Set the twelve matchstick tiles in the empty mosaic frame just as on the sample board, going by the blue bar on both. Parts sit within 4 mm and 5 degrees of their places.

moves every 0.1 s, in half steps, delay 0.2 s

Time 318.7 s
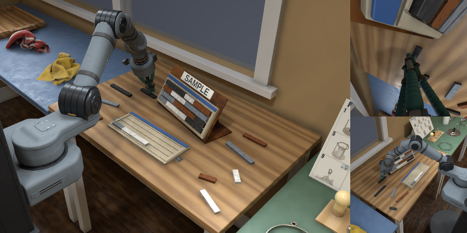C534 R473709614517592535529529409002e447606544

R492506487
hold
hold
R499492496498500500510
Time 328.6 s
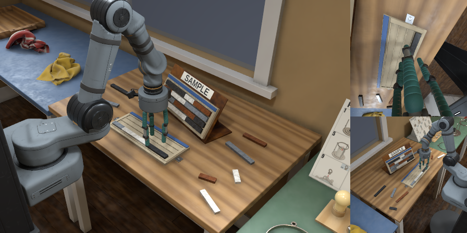C534 R482701516500600500529500404054e457579491

R444500583500492500500
R444500581500492500500
R446500583500492502500
R446500581500492502500
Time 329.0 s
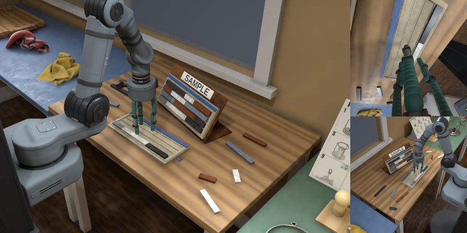C534 R470701533500600499534499406054e451580503

R446500583502492500500
R444500583502492500500
R444500581502492500500
R446500583502492500500
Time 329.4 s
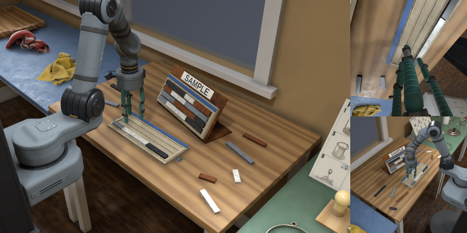C534 R456701554500600499541499409054e441583519

R446500583502492500500
R446502583502492502500
R446502583502492502500
R448504581500492500500
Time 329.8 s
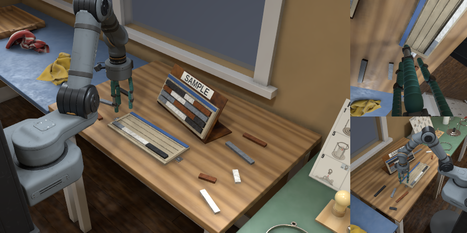C534 R443701572500600499546499411054e434588531

R450510574500492500500
R456516563502492500500
R472516546
R483512530
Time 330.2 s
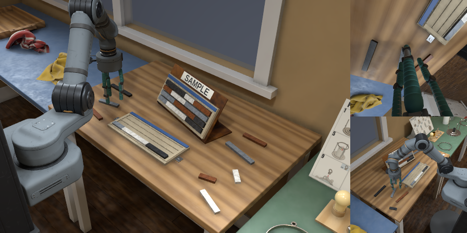C534 R432703589500600498552499414054e426596543

R492506514502498502500
hold
R500498502502500500500
hold
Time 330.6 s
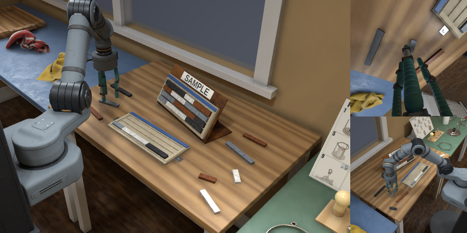C534 R428705594500600499553499415054e425598546

R500500500
hold
hold
hold
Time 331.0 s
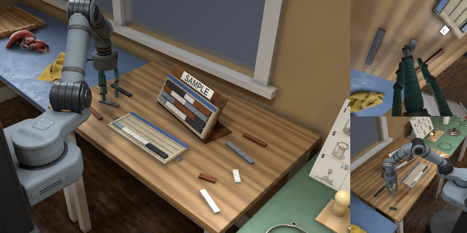C534 R428705594500600499553500415054e425598546

R500512500
R498524500
R498526500
R500522498
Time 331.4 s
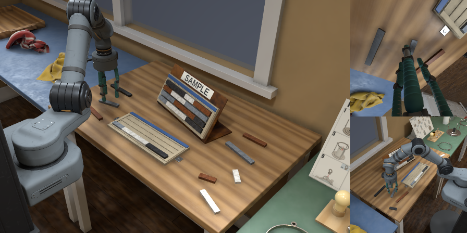C534 R428706594500600499553500415054e425599547

R500516500502498500500
R500510500
R500504500500500500500
hold
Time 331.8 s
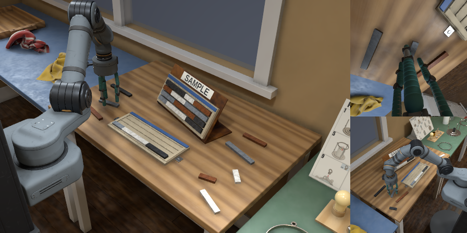C534 R428711594500600500554500416054e425601548

hold
R500500500500500500465
hold
hold
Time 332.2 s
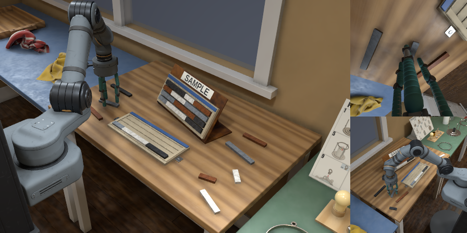C534 R428711594500600500554500416054e425601548

hold
hold
hold
hold
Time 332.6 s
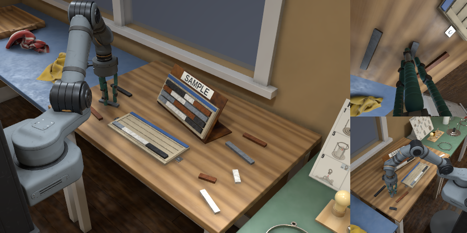C534 R428711594500600500554500416030e425601548

hold
hold
hold
R500486500
R502468498
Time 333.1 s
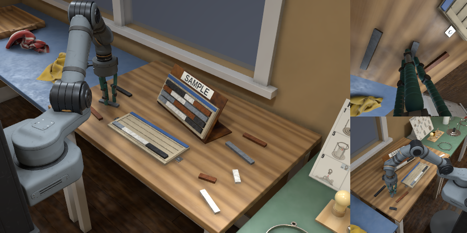C534 R428711594500600500554500416029e425601548

R509456484498504500500
R520456466496508503500
R533470445494510503500
R544486429492512503500
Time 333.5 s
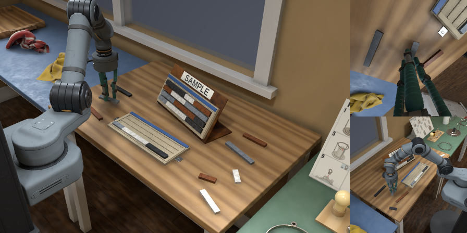C534 R430703591499600499551500414029e426595543

R550496416491516506500
R555498409489518506500e553484454
R556500405489518508500e554486452
R554504407489518508500
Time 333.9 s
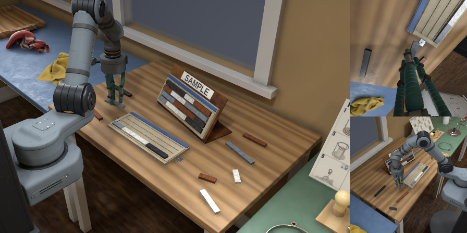C534 R441701573496600494541496409029e435590533

R548510416491516506500
R542516427493512505500
R531516448495510505500
R521510468496508503500
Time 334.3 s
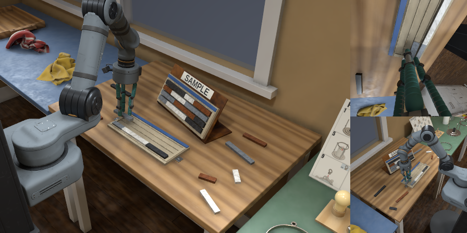C534 R451703556490599489531493405029e443588526

R509504484
hold
R500500500
hold
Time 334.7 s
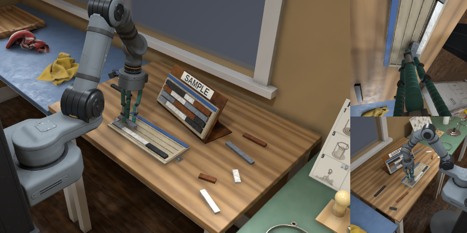C534 R455704550487598488527492404029e448588523

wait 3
R498500500
R496502499
R496506499
R498508500
R498510500
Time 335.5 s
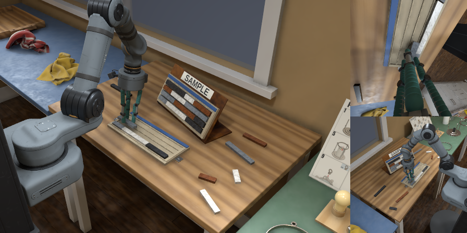C534 R454705550488598488527492404029e448588523

R500510500
R500506500
R500504502
hold
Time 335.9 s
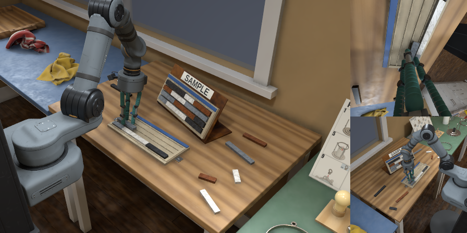C534 R454707550488598488527491404029e449589524

hold
R500500500500500500510
hold
hold
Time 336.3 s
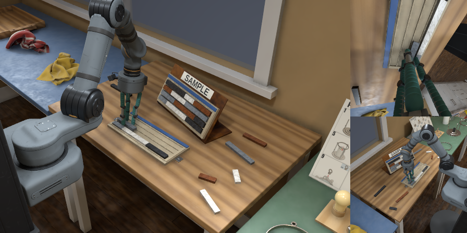C534 R454707550488598488527492404029e449589525

hold
hold
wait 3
R500486500500500500506
R498470502500500500515
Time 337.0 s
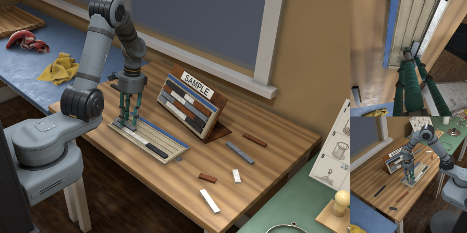C534 R454707550488598488527492404039e449589525

R485468509502502498500
R471476519
R453488533503504495500
R439498544505506493500
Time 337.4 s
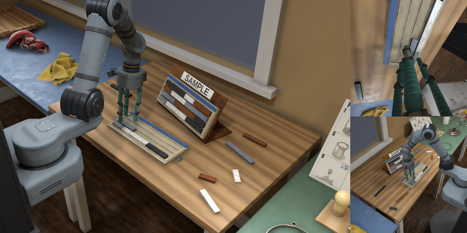C534 R453702551488599489526492404054e446587522

R426502550505508493500
R419500555507508493500
R417500558509508492500
R417504556509508492500
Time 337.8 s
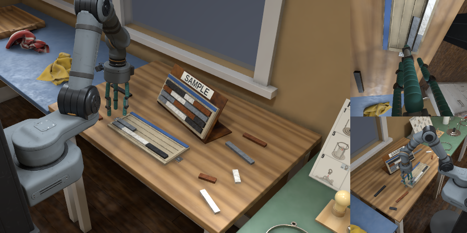C534 R440701560492599492522494403054e436585525

R424512550507508495500
R437516544505508495500
R455514533505506495500
R471510521
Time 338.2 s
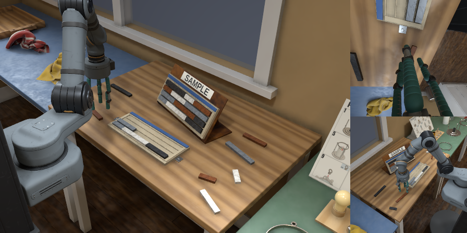C534 R422702572497600497515498401054e423587532

R486506511
hold
hold
hold
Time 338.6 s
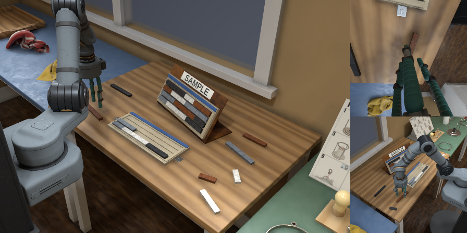C534 R414705577500600499512499401054e417589536

hold
hold
hold
R500510500500502500500
R500522500500504500500
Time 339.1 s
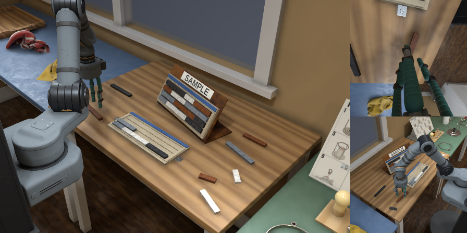C534 R414705577499600500513500401054e417588536

R500526500
R500522500
R500516500
R500510500
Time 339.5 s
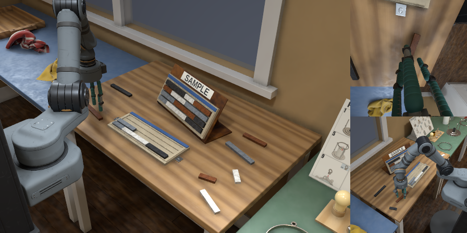C534 R414709577499600499511499401054e417590538

hold
hold
R500500500502500500465
hold
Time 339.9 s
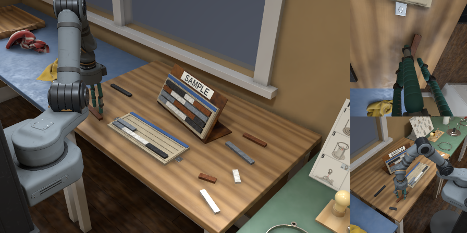C534 R414711577500600500511500401054e417591540

hold
hold
hold
hold
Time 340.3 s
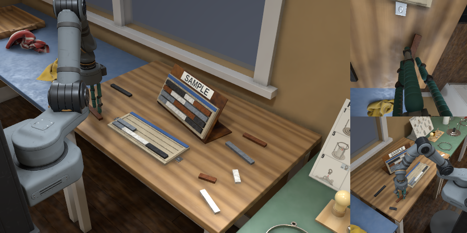C534 R414711577500600500511500401038e417591539

hold
hold
hold
hold
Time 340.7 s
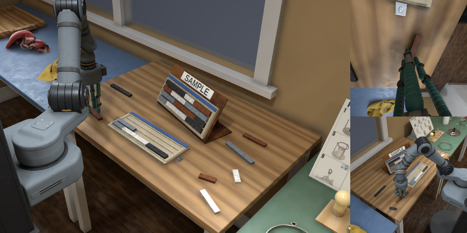C534 R414711577500600500511500401029e417591539

R500484500
R504468499
R514458489498500500500
R528456477496498501500
R545470465496496503500
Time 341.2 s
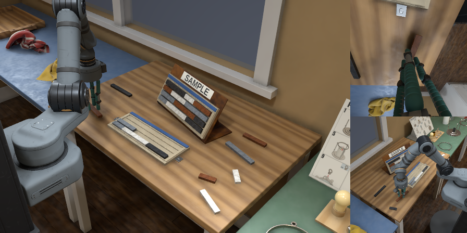C534 R416705576500600500511500401029e418588535

R557486453497496505500
R567496445497496505500
R573498442495494505500
R574500440495494505500
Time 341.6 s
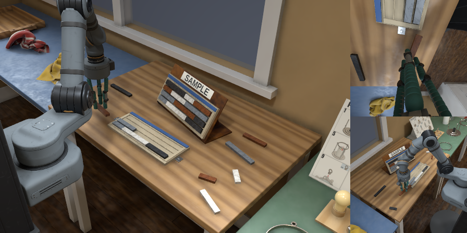C534 R428701566497600498514499401029e427584527

R576500439495494505500
R576500437495494505500
R576500439495494505500
R574500440494494503500
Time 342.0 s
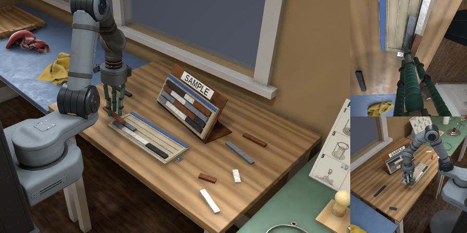C534 R445701553493600495519496402029e439583519

R574500440494496503500
R576500439494496503500
R574502440495494505500
R567510445494494503500
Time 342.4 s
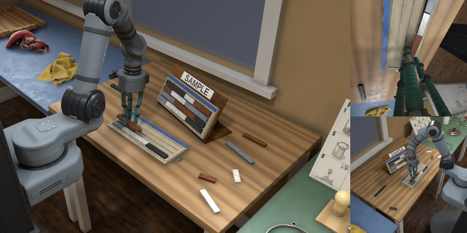C534 R462701540490599491523494403029e450583512

R557516453494496503500
R543514468
R527510479498498500500
R512506490
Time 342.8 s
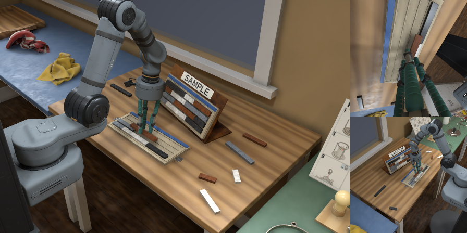C534 R474704530487598488527492404029e459585509

hold
hold
hold
hold
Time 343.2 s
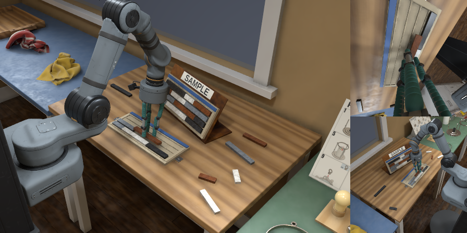C534 R477705528487598487527491404029e462586508

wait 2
R500500502
R499500504
R499504504502500500500
R498508502
R498510500
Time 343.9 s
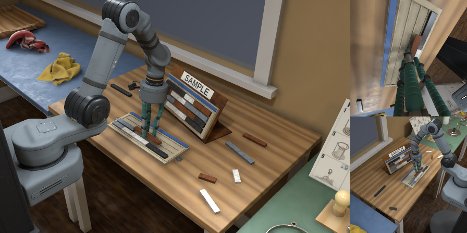C534 R477705529488598487527491404029e462587509

R498510502
hold
R500504502
hold
